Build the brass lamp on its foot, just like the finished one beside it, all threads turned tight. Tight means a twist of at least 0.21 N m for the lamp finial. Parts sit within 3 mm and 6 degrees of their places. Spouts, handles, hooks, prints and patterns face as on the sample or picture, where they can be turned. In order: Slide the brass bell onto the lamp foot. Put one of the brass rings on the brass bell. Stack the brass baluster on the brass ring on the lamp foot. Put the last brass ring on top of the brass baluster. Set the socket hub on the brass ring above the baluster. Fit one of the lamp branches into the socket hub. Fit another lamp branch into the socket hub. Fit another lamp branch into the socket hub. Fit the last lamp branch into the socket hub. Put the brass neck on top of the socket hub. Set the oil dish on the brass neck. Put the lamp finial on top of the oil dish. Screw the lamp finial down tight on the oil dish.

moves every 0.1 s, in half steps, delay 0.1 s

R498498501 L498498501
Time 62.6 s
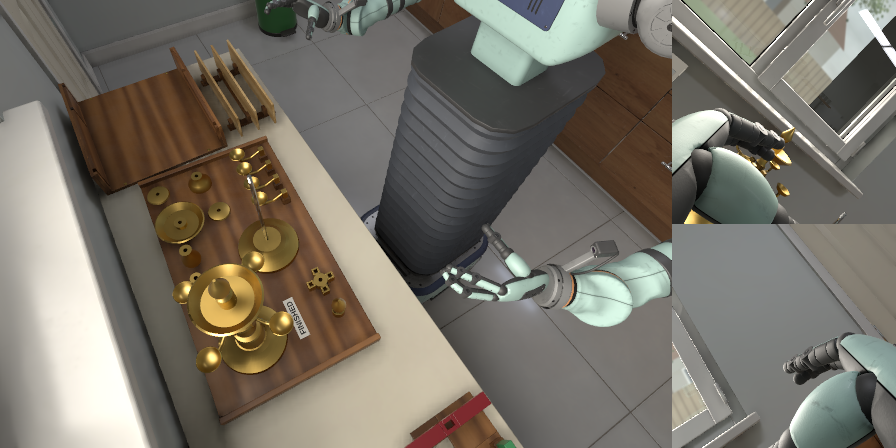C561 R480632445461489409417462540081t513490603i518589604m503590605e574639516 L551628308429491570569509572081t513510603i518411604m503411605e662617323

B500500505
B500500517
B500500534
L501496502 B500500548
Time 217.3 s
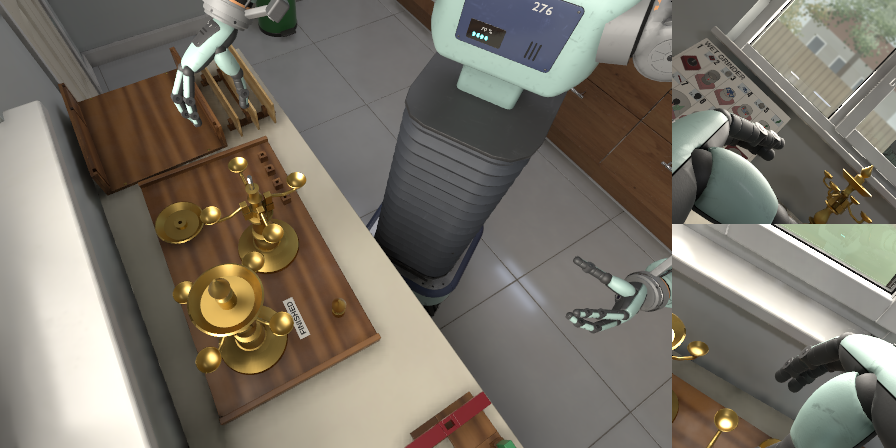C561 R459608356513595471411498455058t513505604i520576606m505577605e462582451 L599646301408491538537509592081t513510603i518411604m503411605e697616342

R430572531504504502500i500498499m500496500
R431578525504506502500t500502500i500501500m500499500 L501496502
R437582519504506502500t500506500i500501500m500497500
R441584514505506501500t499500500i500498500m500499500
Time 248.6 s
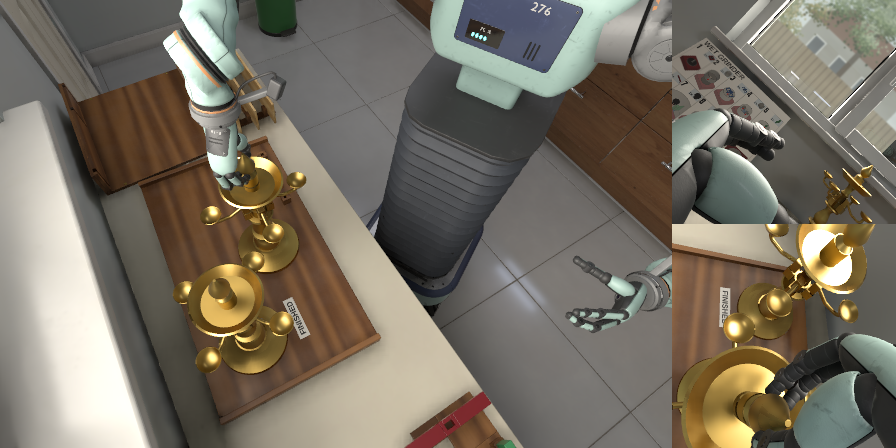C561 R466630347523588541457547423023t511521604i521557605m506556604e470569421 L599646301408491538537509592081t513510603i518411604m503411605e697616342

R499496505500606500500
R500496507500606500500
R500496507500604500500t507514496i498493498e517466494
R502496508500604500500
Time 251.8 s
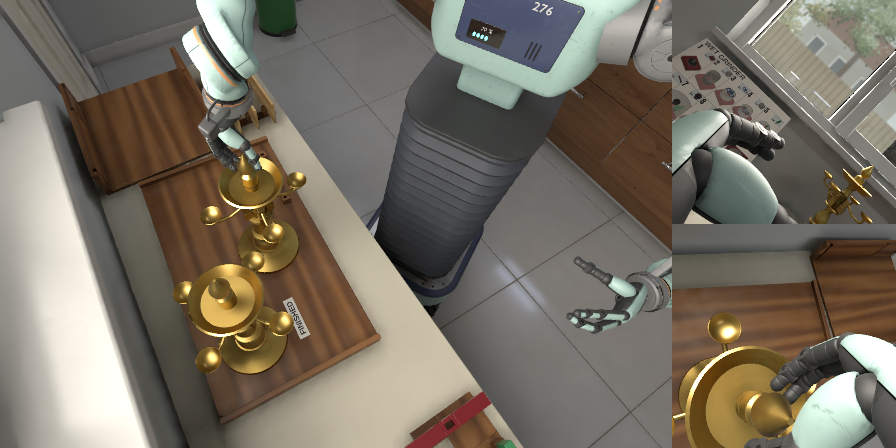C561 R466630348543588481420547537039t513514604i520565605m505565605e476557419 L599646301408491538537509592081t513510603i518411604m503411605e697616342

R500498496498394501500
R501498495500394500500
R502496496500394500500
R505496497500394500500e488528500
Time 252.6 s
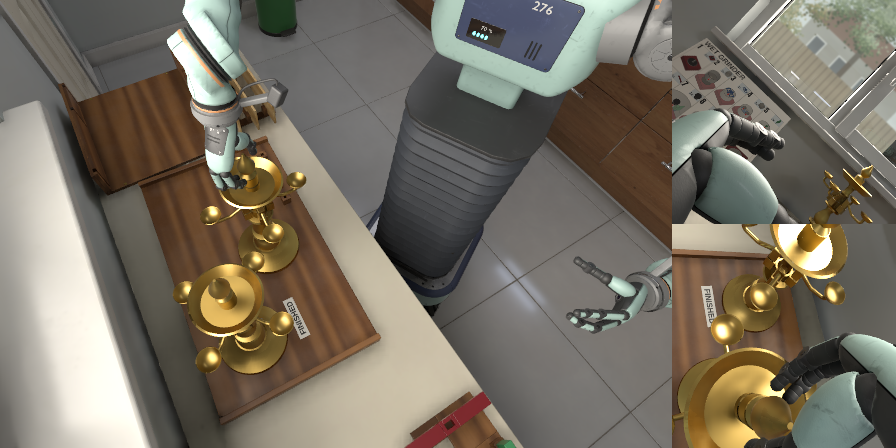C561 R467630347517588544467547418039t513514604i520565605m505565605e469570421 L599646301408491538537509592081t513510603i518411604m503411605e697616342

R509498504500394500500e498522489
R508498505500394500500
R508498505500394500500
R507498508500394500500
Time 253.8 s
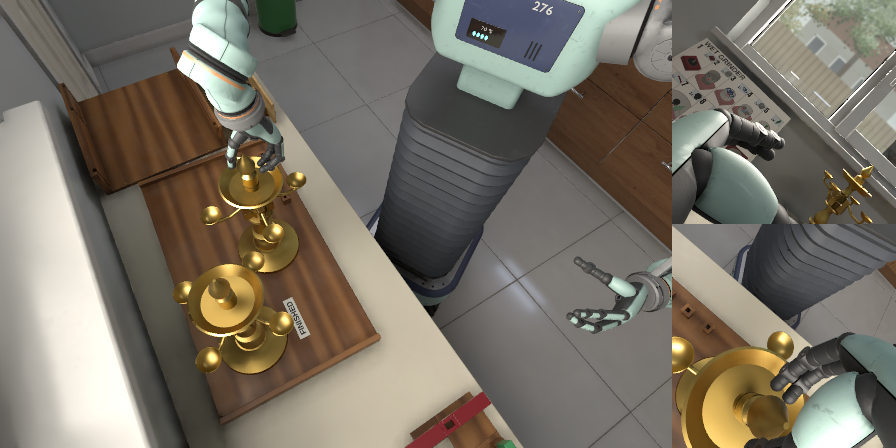C561 R468630348459588477578547541039t513514604i520565605m505565605e467584417 L599646301408491538537509592081t513510603i518411604m503411605e697616342

R493498509501394502500
R494496506500396500500
R493498504500396500500
R490498503498394501500
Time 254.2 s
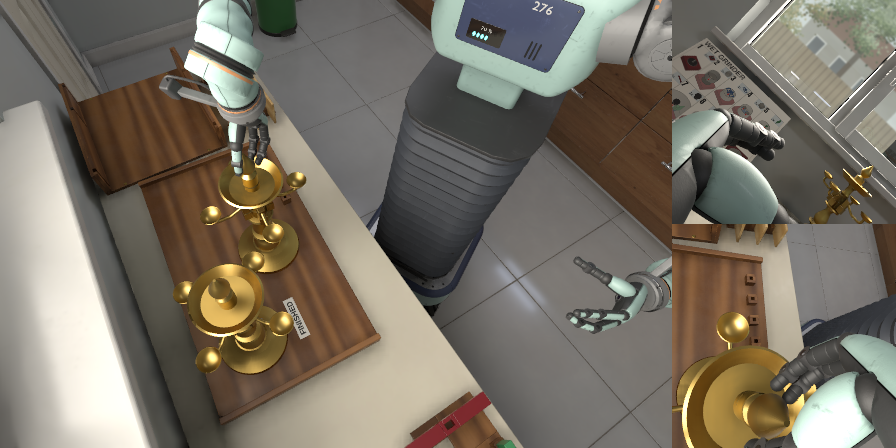C561 R467630348488588455524547585039t513513604i520565605m505565605e467588418 L599646301408491538537509592081t513510603i518411604m503411605e697616342

R492498502498394501500e496522505
R491498501499394503500e498520504
R493498500501396502500e500532500
R495496499500414500500
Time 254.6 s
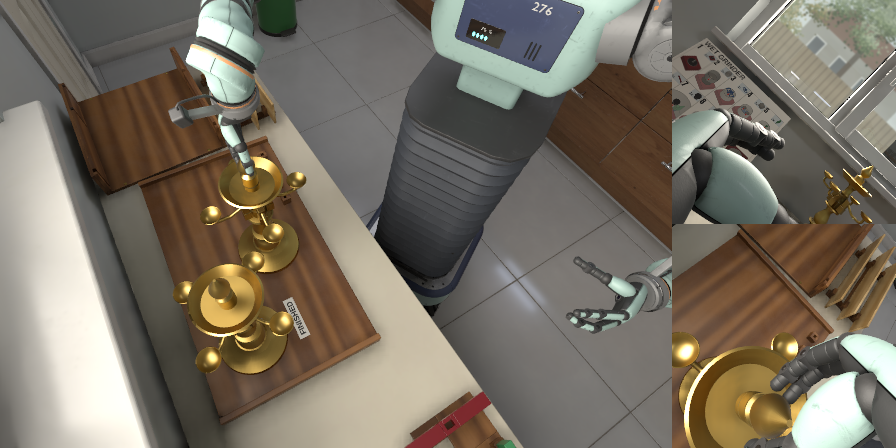C561 R466630348528588462448547571039t513514604i520565605m505565605e466595420 L599646301408491538537509592081t513510603i518411604m503411605e697616342

R497498499500436500500
R498496501498462501500
R501498502
hold
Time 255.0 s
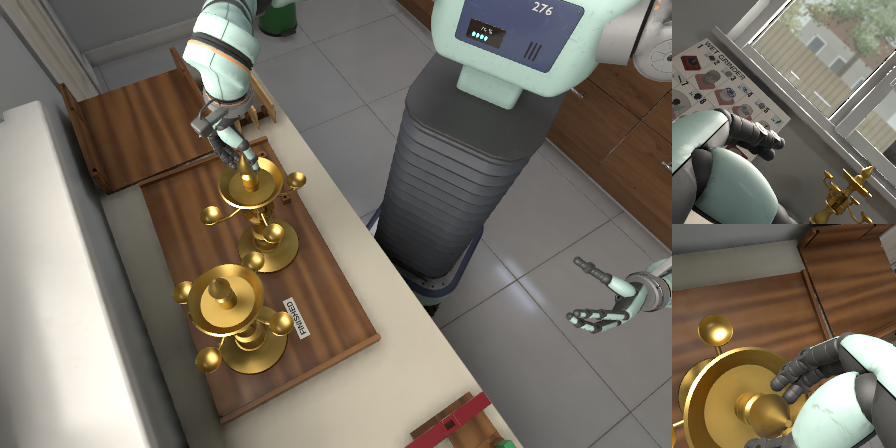C561 R466630348538588473428547551039t513514604i520565605m505565605e466599420 L599646301408491538537509592081t513510603i518411604m503411605e697616342

hold
Rt500502500i500498500m500499500
R501496502502500499500t500505500i500495500m500496500
Ri500495500
R501498502500504500500t500505501i500495500m500496501
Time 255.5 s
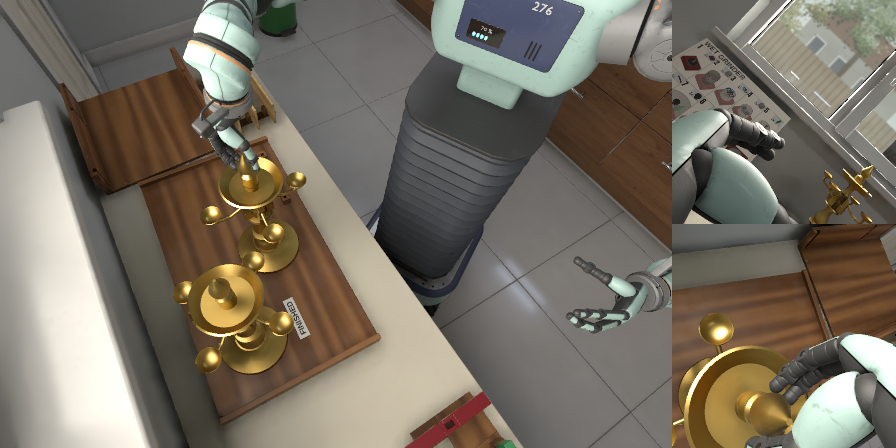C561 R466630348539588473428547552034t513516604i520562605m505562605e466599420 L599646301408491538537509592081t513510603i518411604m503411605e697616342

R500498504498522501500t500504500i500495500m500496500
R502496508500546500500t500504500i500495500m500496500
R507496508500574500500t500505500i500494500m500495500
R509496507500596500500t500501500i500498500m501500500
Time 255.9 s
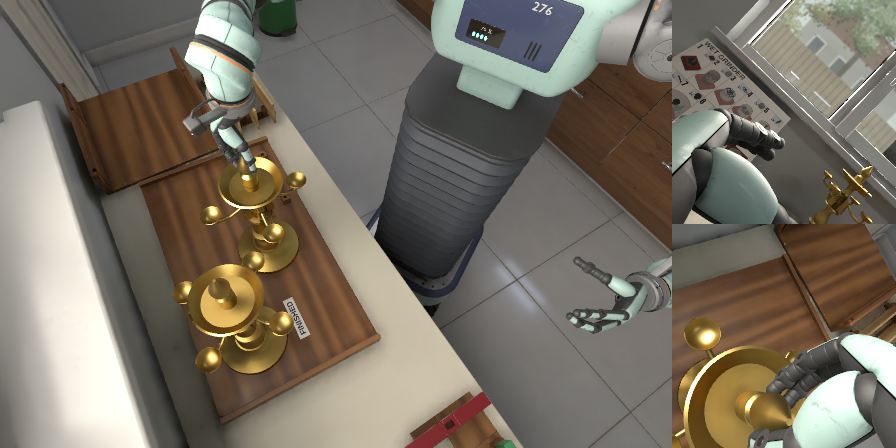C561 R467630348527588462450547573025t512520605i520558606m505558605e466594420 L599646301408491538537509592081t513510603i518411604m503411605e697616342

R509496507500604500500t501506498i499496498m500498499
R509496504500606500500t502511497i499494498m500496498
R508496502500606500500t503514496i499492498m499494498
R508496502499606498500m500495498
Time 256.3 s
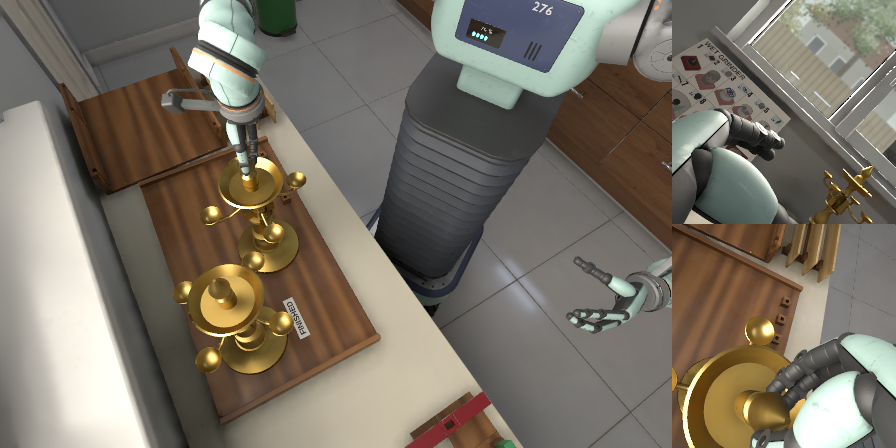C561 R467630348495588453508547588023t511521604i520558605m505557605e466588419 L599646301408491538537509592081t513510603i518411604m503411605e697616342

R507496500499606498500t503509498i499493498m500497499
R507496500500606500500t503511497
R506496499500606500500t504513497i498493498m500497499
R505496497499606498500t504515496i498493498m500496499
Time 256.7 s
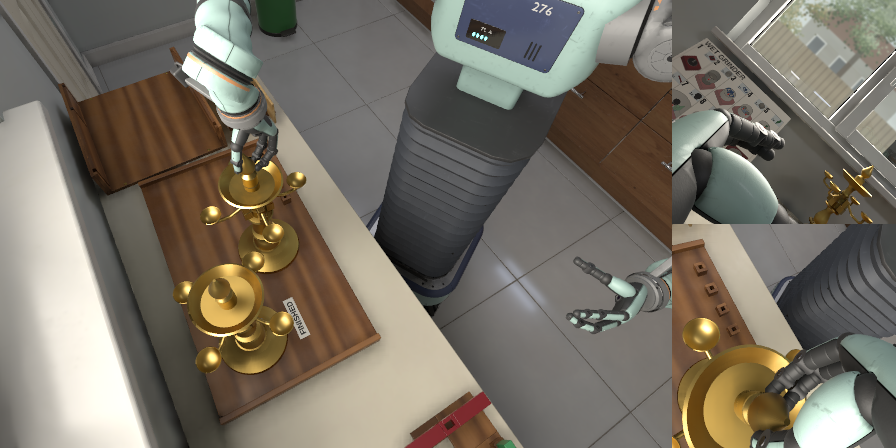C561 R468631348460588475575547547023t511521604i521557605m505556604e468582417 L599647301408491538537509592081t513510603i518411604m503411605e697616342

R505494497499606498500
R503494498500606500500
R502496496500604500500
R502496496498606501500
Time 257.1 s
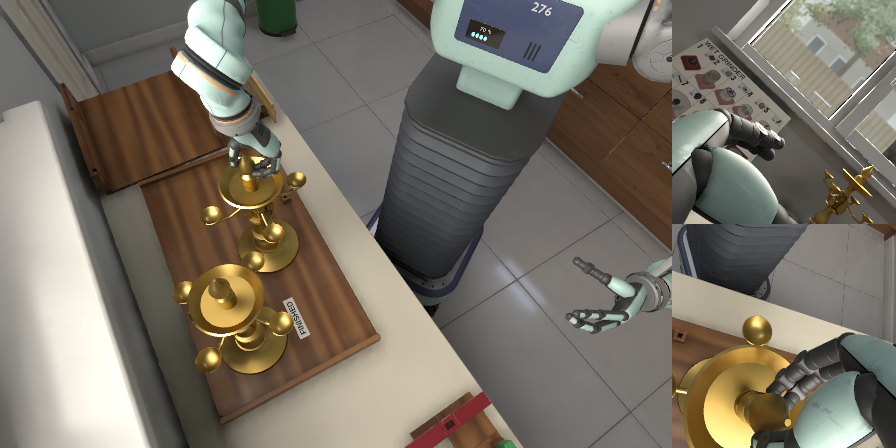C561 R467631347454588512586547479023t511521604i520557605m505556605e469579417 L599646301408491538537509592081t513510603i518411604m503411605e697616342

R501494497498606501500
R499494498497606499500t506514497
R499496498497606499500
R497496499500606500500e507474503
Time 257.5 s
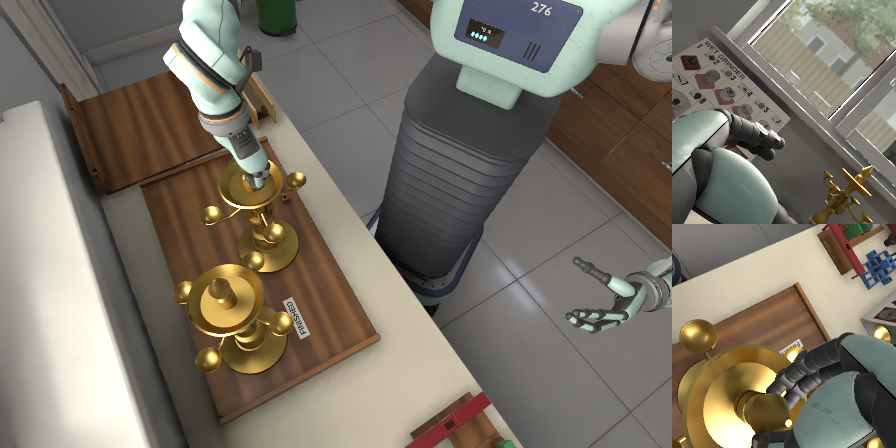C561 R467631347477588541543547423023t511521604i520557605m505556605e469575419 L599646301408491538537509592081t513510603i518411604m503411605e697616342

R497494499500604500500
R498494501498604501500
R497496502498606501500
R498496504500606500500
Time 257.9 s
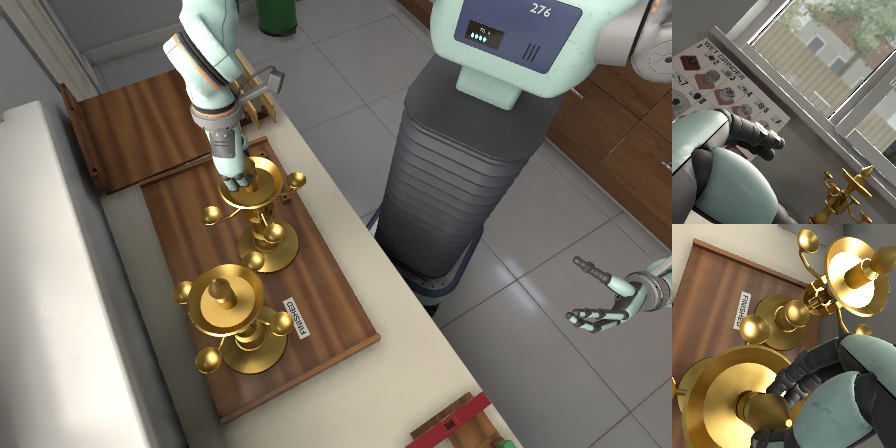C561 R466631347514588545474547416023t511521604i520557605m505556605e470569420 L599646301408491538537509592081t513510603i518411604m503411605e697616342

R499494505500606500500e513466499
R499496505498606501500
R499496505498606501500
R500496507500606500500t506514496i499492498
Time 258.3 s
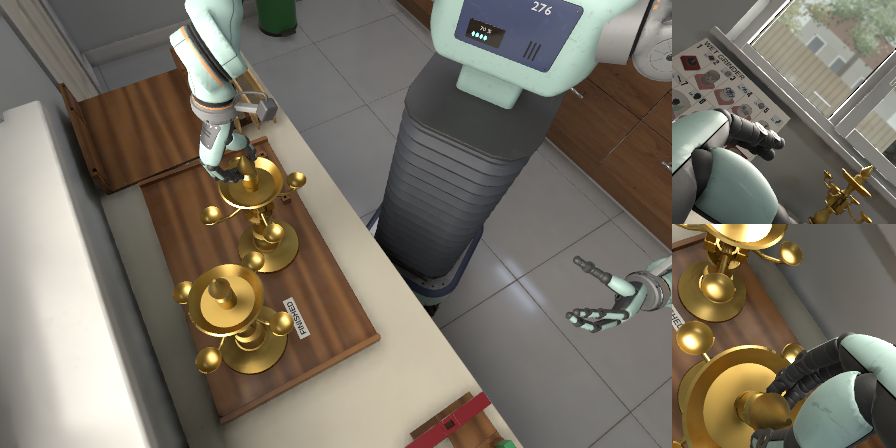C561 R466631348540588525425547453023t512521604i520557605m505557605e472564421 L599646301408491538537509592081t513510603i518411604m503411605e697616342

R500496507500606500500
R502496508501606502500e514482489
R504496507501606502500e517482485
R504496507500602500500e522476482
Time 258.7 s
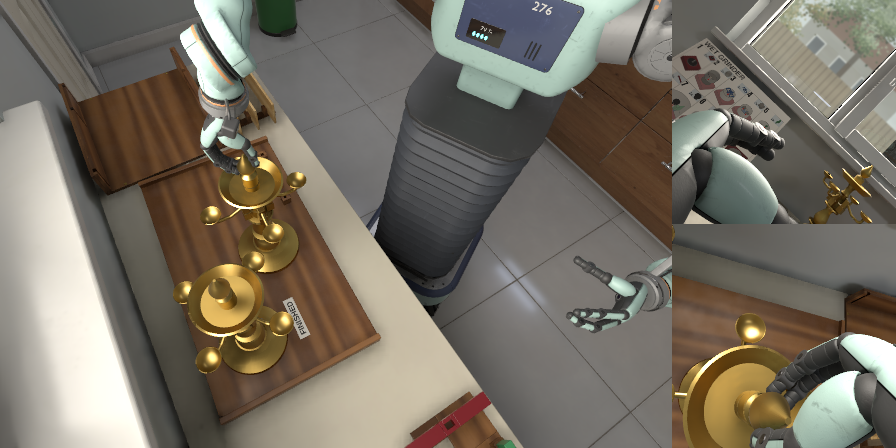C561 R466631348544588484417547531023t512522604i520557605m505557605e476557419 L599646301408491538537509592081t513510603i518411604m503411605e697616342

R503496505500584500500
R503496505502560499500
R502496503502530499500
hold
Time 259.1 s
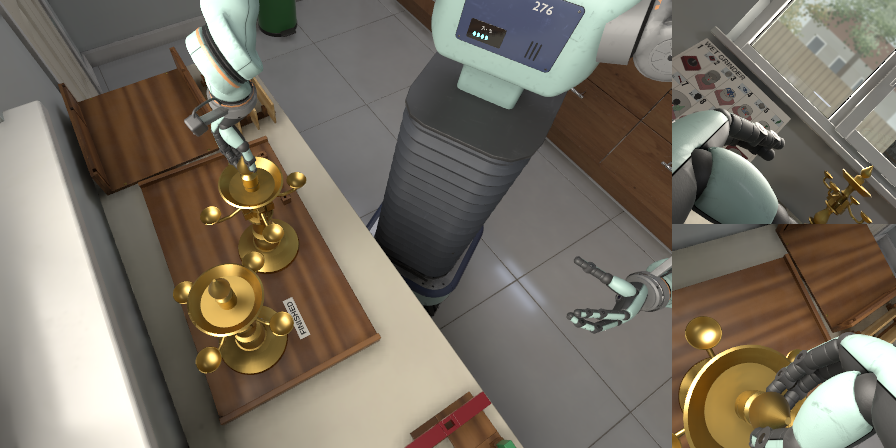C561 R467631348533588466440547564023t513522604i520558605m505557605e479554417 L600646301408491538537509592081t513510603i518411604m503411605e697616342

R498496501500500500500
hold
R499498503500500500500
hold
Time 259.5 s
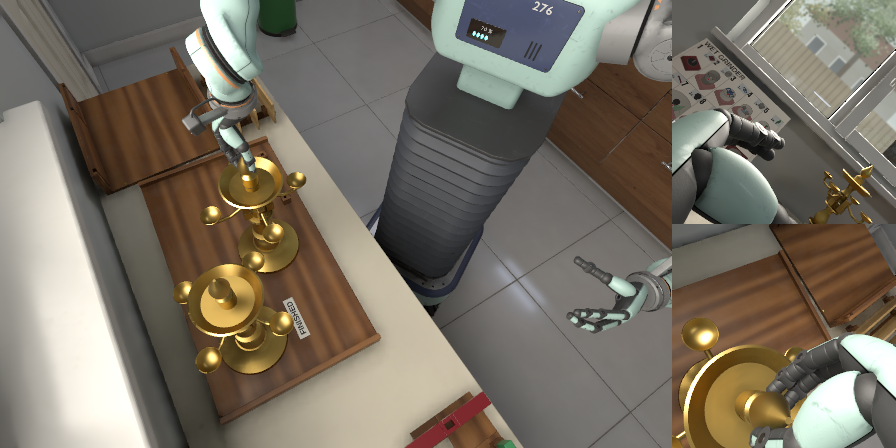C561 R467631348532588465441547566023t513522604i520558605m505557605e479554417 L599646301408491538537509592081t513510603i518411604m503411605e697616342

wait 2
Rt504511497i499492498m499495498
Rt502505499i500497499m500498499
Rt500499500i500501500m500501500
Rt500499500
Rt500499500i500502500m500502500
Rt500498500i500502500m500502500
Rt500496500i500504500m500505500
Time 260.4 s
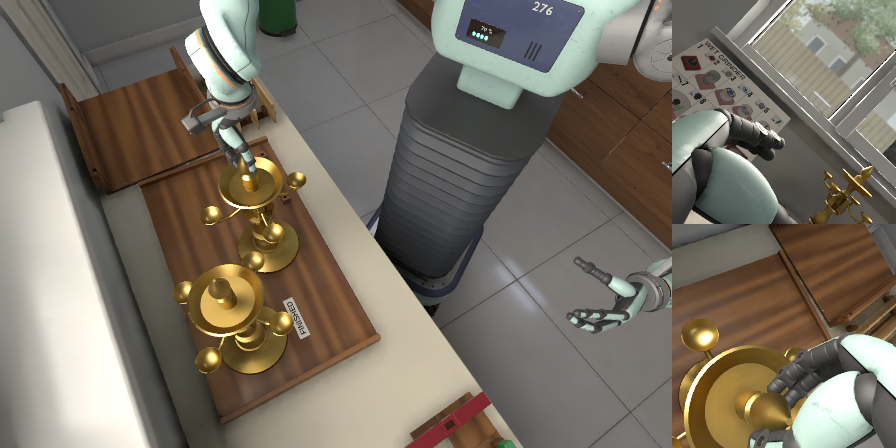C561 R467631348532588465441547566028t513519604i520560605m505559605e479554417 L599646301408491538537509592081t513510603i518411604m503411605e697616342

Rt500494500i500505500m500506500
hold
hold
R499496503500498500500
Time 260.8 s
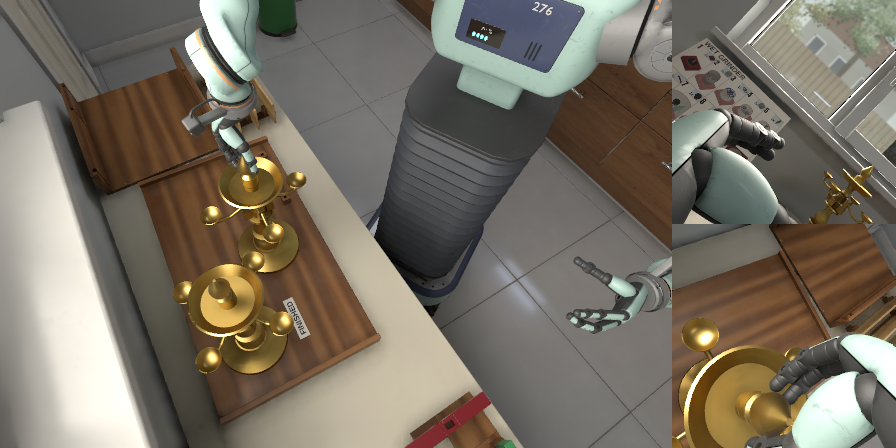C561 R467631348532588465441547565038t512514604i520565605m505565605e479554417 L599646301408491538537509592081t513510603i518411604m503411605e697616342

R498496501500482500500
R497496499500458500500
R496496498500432500500
R498498497500410500500
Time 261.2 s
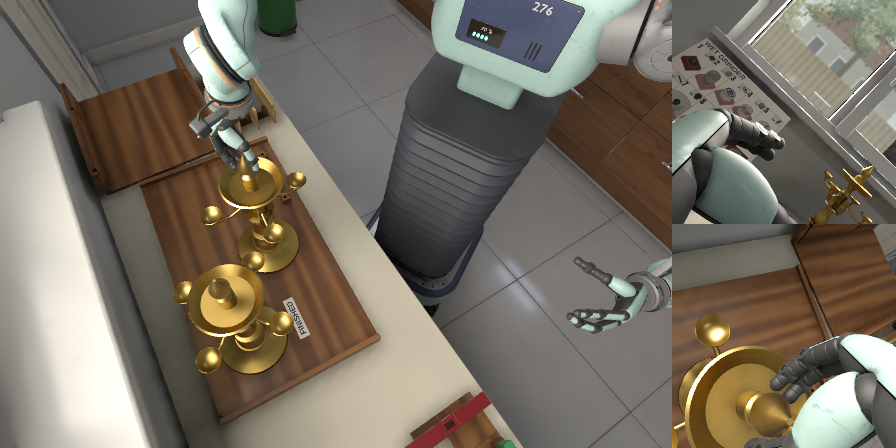C561 R467630348539588474428547551039t512514604i520565605m505565605e478555417 L599646301408491538537509592081t513510603i518411604m503411605e697616342

R498498497500398500500
R500498496498396501500
R501498495498396501500
R501498495500396500500e487528501
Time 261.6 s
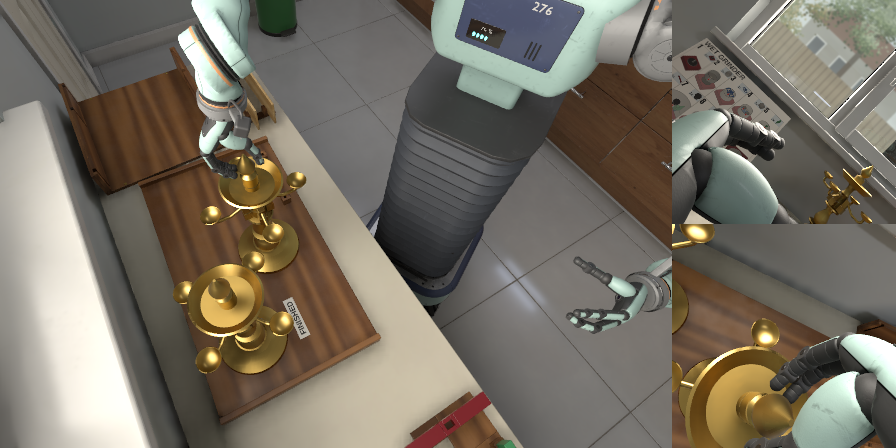C561 R467630347546588508413547486039t512514604i520565605m505565605e473561420 L599646301408491538537509592081t513510603i518411604m503411605e697616342

R504496495500396500500
R507496496500396500500
R506498499500394500500
R507500500499396498500
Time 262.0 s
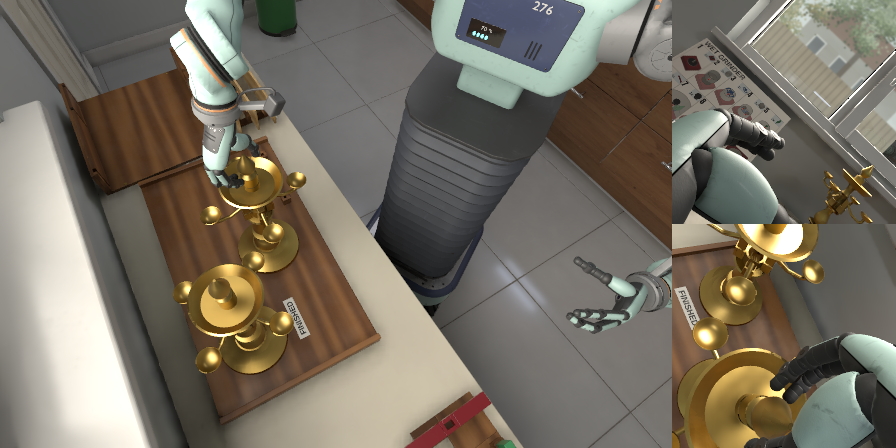C561 R467630347522588541456547423039t512514604i520565605m505565605e470569420 L599646301408491538537509592081t513510603i518411604m503411605e697616342

R508498502500396500500
R509498504500394500500
R509498504500394500500e500520488
R508498505500396500500
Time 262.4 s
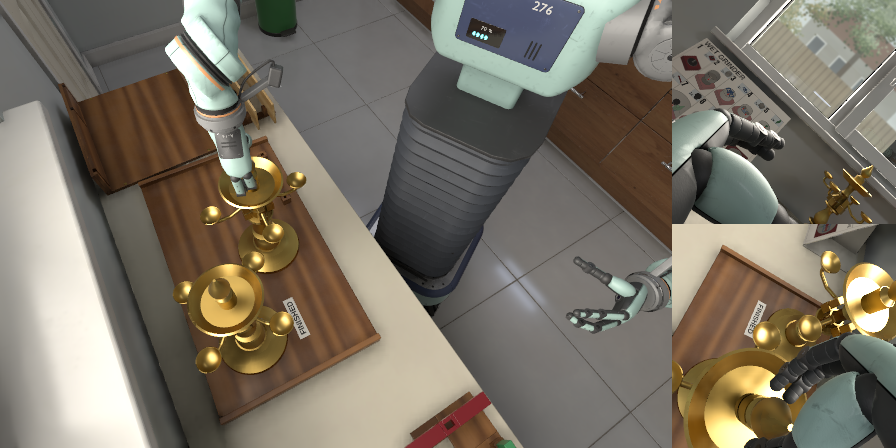C561 R467631347486588545525547415039t512514604i520565605m505565605e469575419 L599646301408491538537509592081t513510603i518411604m503411605e697616342

R509496507500396500500
R508496509500396500500
R504498511501396502500
R502498511501396502500
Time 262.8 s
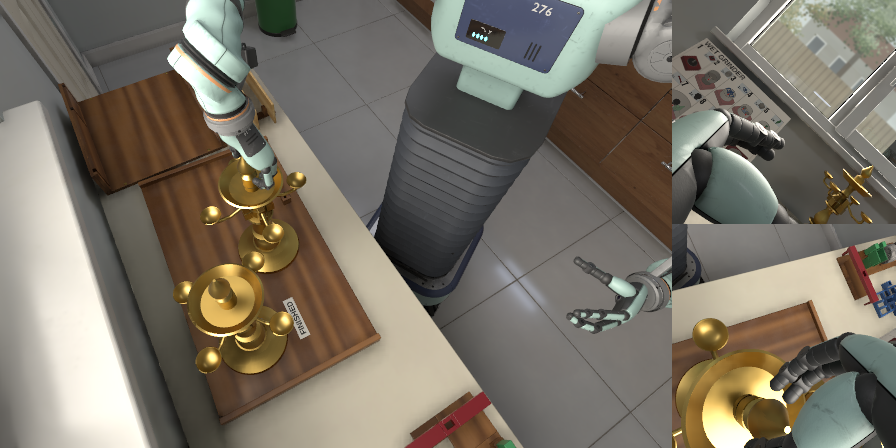C561 R468630347458588521578547459039t512514604i520565605m505565605e468580418 L599646301408491538537509592081t513510603i518411604m503411605e697616342

R502498511500396500500
R500498512502396499500
R499498510503396501500
R496498509500396500500
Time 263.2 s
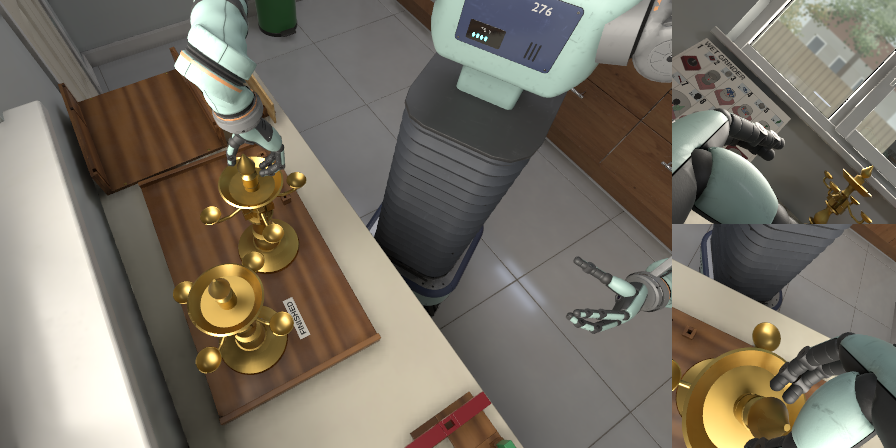C561 R468630348455588486584547527039t512514604i520565605m505565605e468584417 L599646301408491538537509592081t513510603i518411604m503411605e697616342

R495498510500396500500e498508501
R495498510500396500500e498510504
R493498509500396500500
R491498505498398501500
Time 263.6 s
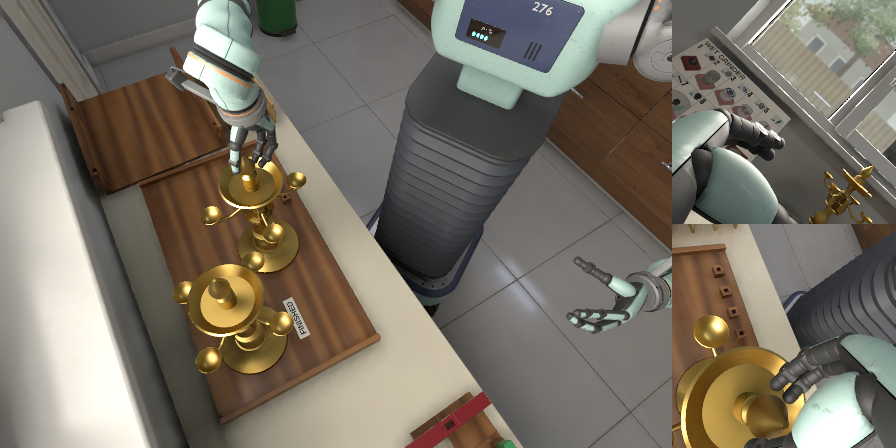C561 R468630349476589460547546575039t512514604i520565605m505565605e467586418 L599646301408491538537509592081t513510603i518411604m503411605e697616342

R493498504498396501500
R492498502501396502500
R491498501501396502500
R493496500500398500500
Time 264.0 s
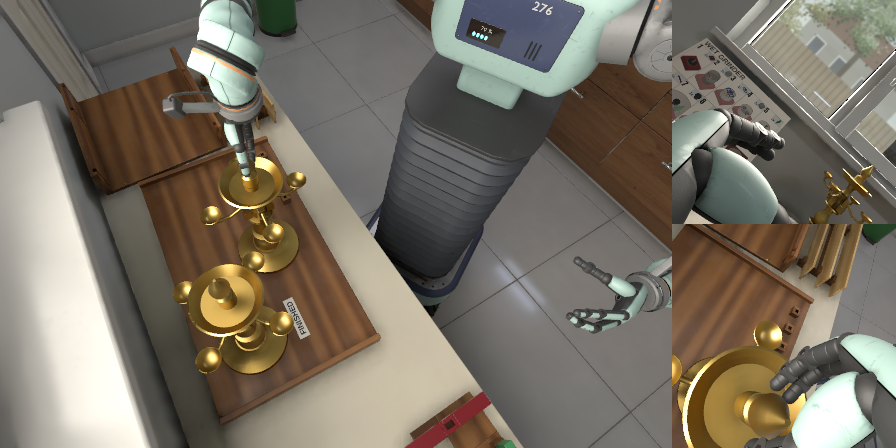C561 R467630348511588455479547586039t512514604i520565605m505565605e466591419 L599646301408491538537509592081t513510603i518411604m503411605e697616342

R495496499500414500500
R497498499500436500500
R498498501498464501500
R499498503498488501500
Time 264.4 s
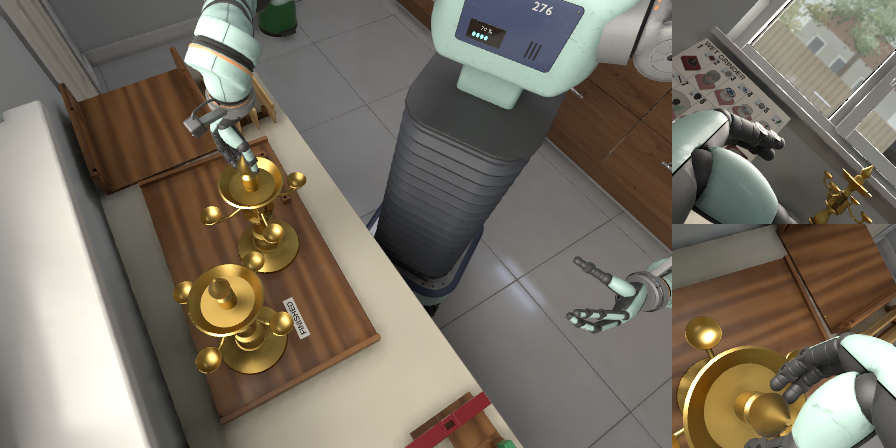C561 R466630348535588469434547559039t512514604i520565605m505565605e466599420 L599646301408491538537509592081t513510603i518411604m503411605e697616342

hold
hold
R501498502t500505500i500495500m500496500
Rm500495500
Rt500505500i500495500
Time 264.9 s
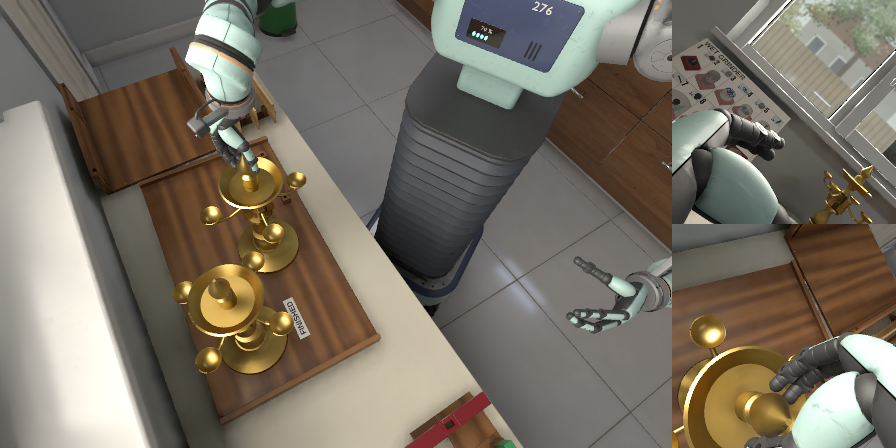C561 R466630348535588469434547559033t513517604i520562605m505562605e466599420 L599646301408491538537509592081t513510603i518411604m503411605e697616342

R501496502500504500500t500504500i500495500m500495500
R502496503499522498500t500504500i500495500m500495500
R504498507499546498500i500497500
R507498508500574500500t500501500i499500500m500501500
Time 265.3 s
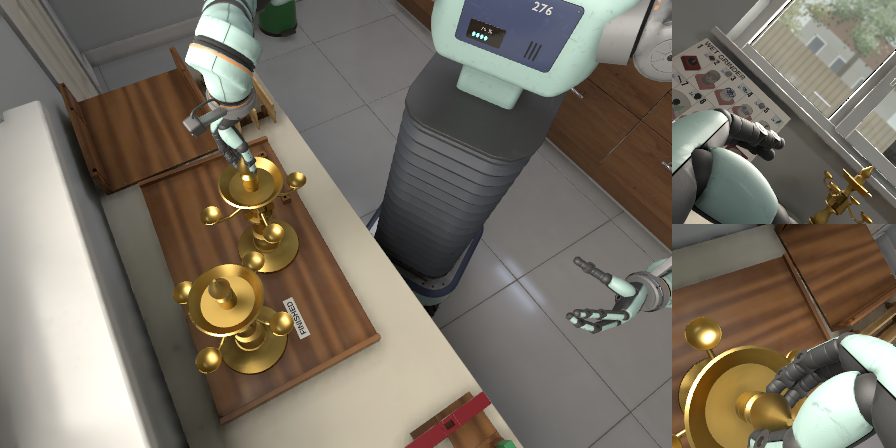C561 R467630348532588465442547566026t513520604i521558606m505558605e466598420 L599646301408491538537509592081t513510603i518411604m503411605e697616342

R509496507500596500500t501504499i499496499m500498499e502468492
R509496504500604500500t502509498i499494499m500496499
R508496502502606499500t502513497i499491498m500494498
R508496502502606499500
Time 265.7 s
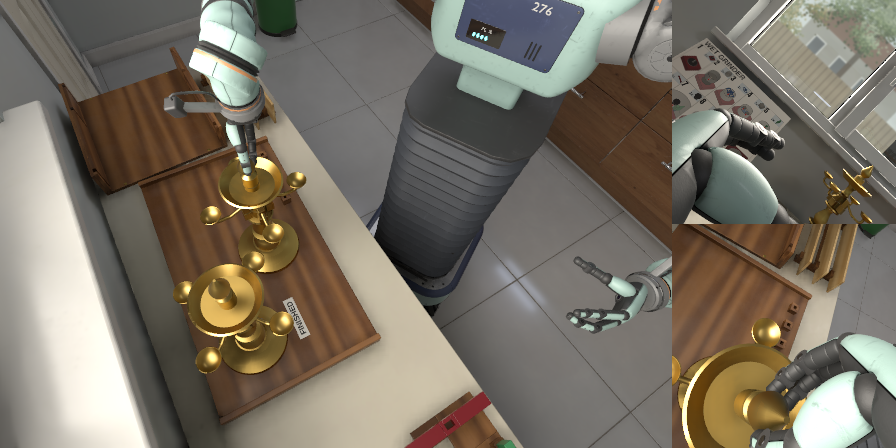C561 R468631348496588453509547588023t512521604i520558606m505556605e466589419 L599646301408491538537509592081t513510603i518411604m503411605e697616342

R507496500500606500500
R507496500499606498500t503510498
R507496500499606498500t503512497m500496499
R506496499500606500500t504514497i499492498
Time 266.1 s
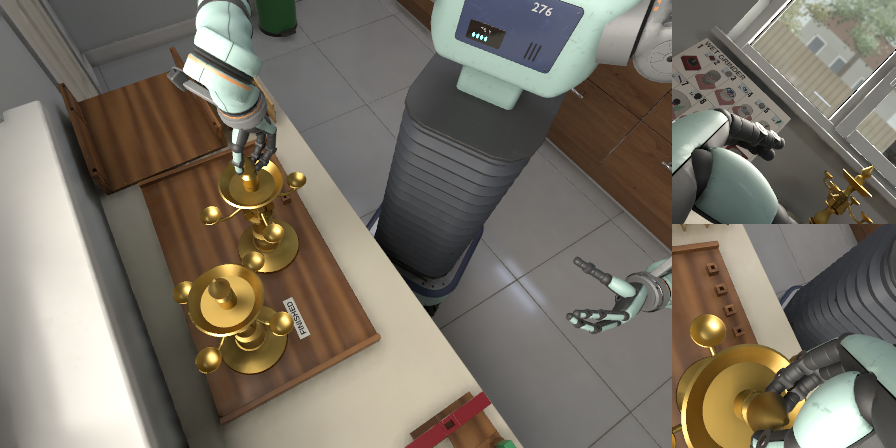C561 R468631348467588467564547561023t511521604i520557606m505555604e467585418 L599647301408491538537509592081t513510603i518411604m503411605e697616342

R505496497500606500500
R503496498499606498500
R503496498499606498500
R501496497500606500500
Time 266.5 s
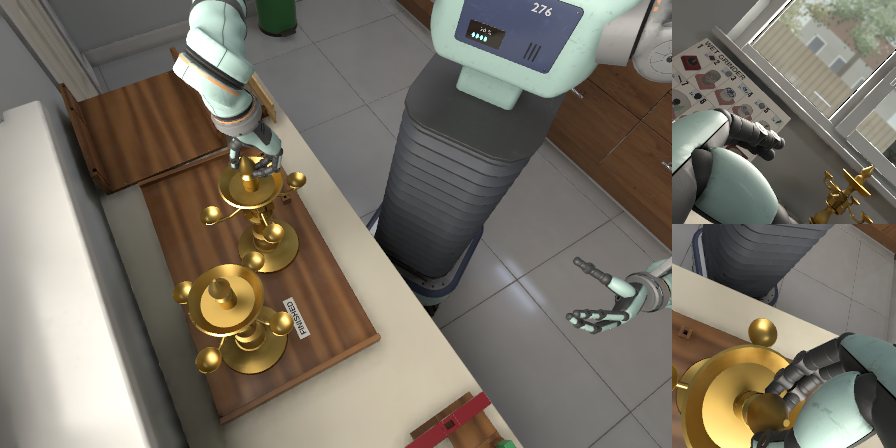C561 R468631347454588507587547487023t510520604i520556605m505555605e468581417 L599647301408491538537509592081t513510603i518411604m503411605e697616342

R501496497500606500500
R499496498498606501500t506515496
R499496498498606501500
R497496499499606498500e505476504
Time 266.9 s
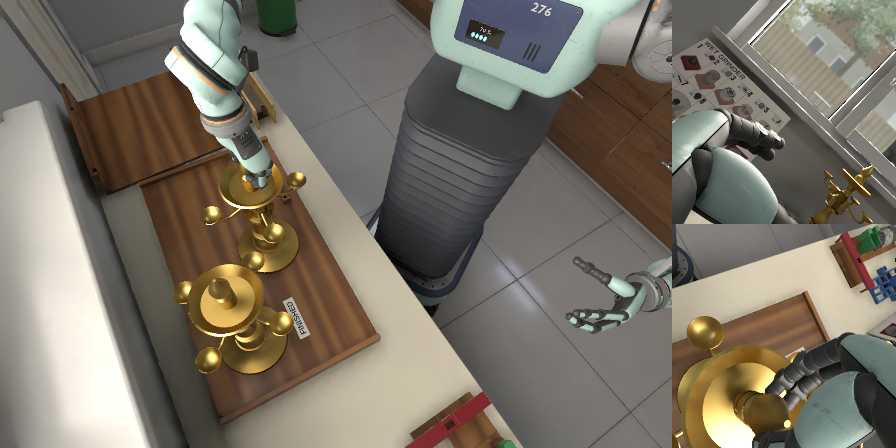C561 R467631347473588539550547428022t510521604i520556606m505555605e468577418 L599646301408491538537509592081t513510603i518411604m503411605e697616342

R497496499499606498500t508514496
R498496501498606501500
R499496503498606501500
R499496503500606500500
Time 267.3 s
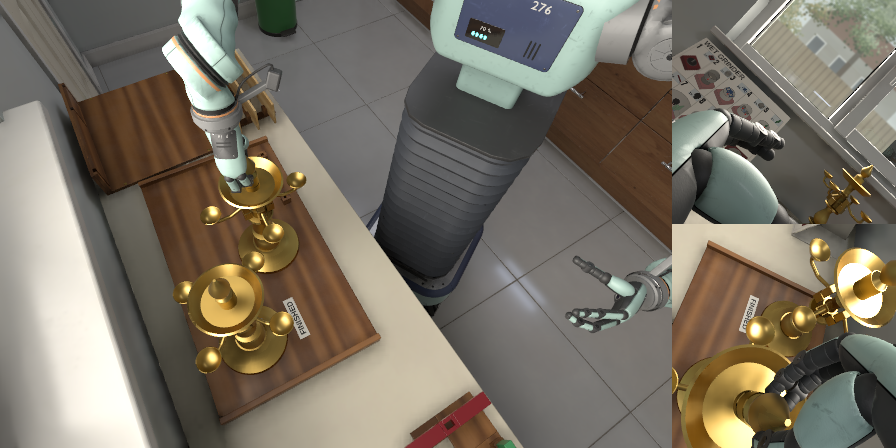C561 R466631347509588546482547414022t510521604i521557606m505556605e469572420 L599646301408491538537509592081t513510603i518411604m503411605e697616342

R499496503500606500500
R500496504500606500500e513466499
R500496504500606500500
R501496506500606500500
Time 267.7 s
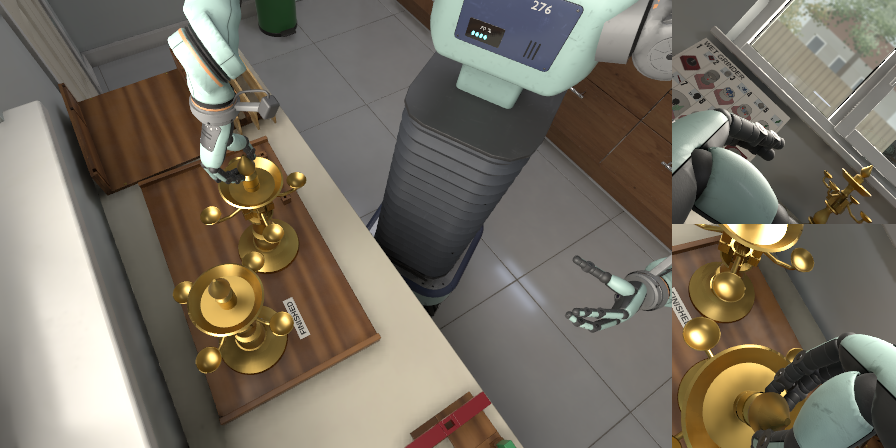C561 R466631348538588529430547446022t511521604i521557606m505556605e471567421 L599646301408491538537509592081t513510603i518411604m503411605e697616342

R501496506500606500500t508514497i498492498
R503496505501606502500
R504496507501606502500
R506496506500604500500e517480485
